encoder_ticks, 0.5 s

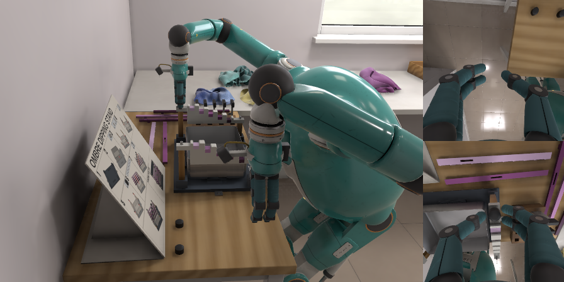R joints 135 75 -85 107 -68 94 -30, 482 -199 171, 0 -3 -100, 1 -100 3, 26, tips 0 -22 145, 12 22 146, -12 22 146. L joints 135 126 -80 107 -71 114 -75, 334 512 226, 0 1 -100, 2 -100 -1, 26, tips 0 22 145, 12 -21 147, -12 -21 146. Torso joints 355. Base. Camera 475 1084 648, -8 -89 -44, -100 7 3
3588,2904,1079,3265,1271,3122,1711,26,0,-22,145,12,22,146,-12,22,146,3583,3476,1143,3263,1237,3346,1192,26,0,22,145,12,-21,147,-12,-21,146,355,0,0,2048

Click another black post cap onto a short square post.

3620,2896,1103,3225,1298,3175,1700,27,0,-23,145,12,21,146,-12,21,146,3583,3476,1143,3263,1237,3346,1192,27,0,22,145,12,-21,147,-12,-20,146,355,0,0,2048
